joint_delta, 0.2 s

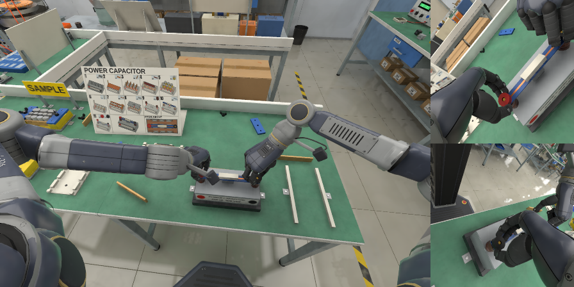R joints 38 80 -94 85 117 -79 -83, 413 -94 131, 0 0 -100, -58 82 0, 21, tips 13 28 124, 24 64 125, 6 63 125, -10 40 62, -21 39 56. L joints 44 86 -108 124 40 -64 76, 411 90 129, 0 0 -100, -95 31 0, 21, tips 17 -28 124, 24 -63 125, 6 -63 125, -10 -40 60, -21 -40 55. Torso joints 593. Base. Head 6 50. Camera 111 8 649, 64 7 -77, 11 -99 0

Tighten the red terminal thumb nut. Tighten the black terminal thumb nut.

R500500500502500500500485t505516495i499492498m500495498r500500497l501500499 L499502503499504500498485t499482495i499509497m500508497r500500497l500500499 B500500500
